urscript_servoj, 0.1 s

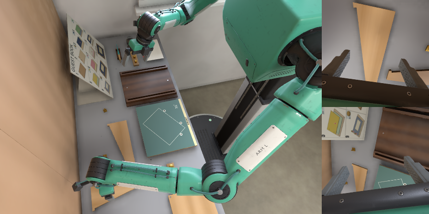R joints 12 35 -26 128 28 -102 110, 475 -239 247, 33 0 -94, -88 -37 -31, 110. L joints 44 22 -47 60 45 -84 23, 688 253 94, 0 0 -100, -1 -100 0, 98. Torso joints 855. Base. Camera 577 490 1019, -17 -50 -85, -97 26 4
servoj([0.2080, 0.6134, -0.4622, 2.2382, 0.4820, -1.7777, 1.9116]) # right
rq_move(0) # right
servoj([0.7741, 0.3878, -0.8279, 1.0393, 0.7790, -1.4656, 0.3975]) # left
rq_move(28) # left
set_torso([0.855])
set_base([0.000, 0.000, 0.0000])

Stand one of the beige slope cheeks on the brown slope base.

servoj([0.2080, 0.6133, -0.4615, 2.2416, 0.4827, -1.7805, 1.9130]) # right
servoj([0.7727, 0.3904, -0.8271, 1.0449, 0.7795, -1.4681, 0.3992]) # left
